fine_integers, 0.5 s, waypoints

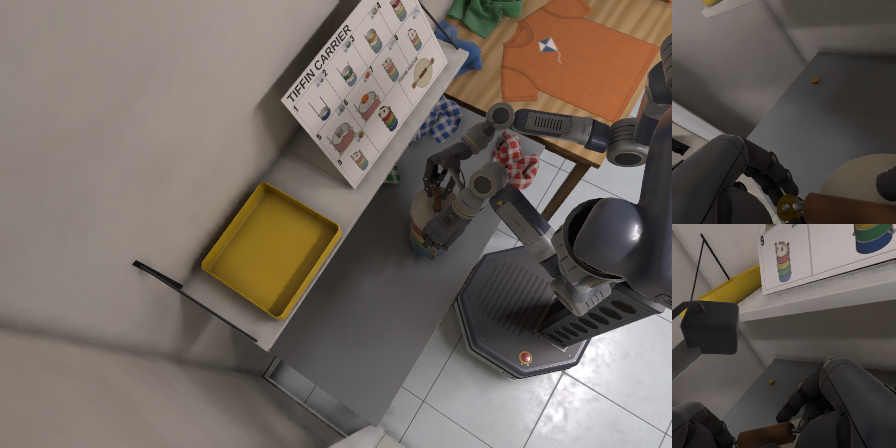R 403 107 301, -31 85 -44, 94 34 0, 9, tips 15 30 124, 15 64 125, 6 43 74, -10 40 66, -21 39 60. L 353 188 253, 0 0 -100, -34 -94 0, 17, tips 15 -30 124, 23 -63 125, 6 -62 125, -10 -40 65, -21 -39 59. Base. Camera 207 579 1484, 29 -21 -93, -82 -55 -13
40326,10654,30124,-12071,-17321,-7618,858,1492,2992,12427,1512,6378,12509,648,4323,7393,-965,4014,6602,-2131,3916,5957,35269,18787,25326,-30925,5473,-61,1685,1509,-3042,12379,2337,-6250,12525,602,-6203,12531,-1021,-4018,6526,-2138,-3924,5886,0,0,0

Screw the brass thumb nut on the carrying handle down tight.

40368,10675,30144,-12106,-17340,-7609,744,1548,3139,12406,1553,6430,12598,643,4313,7393,-970,4011,6558,-2090,3944,5873,35247,18747,25305,-30103,8967,4,0,1754,-5670,11363,2157,-4795,12041,540,-4734,11935,-1013,-4013,5964,-2063,-3976,5475,-1,-33,0
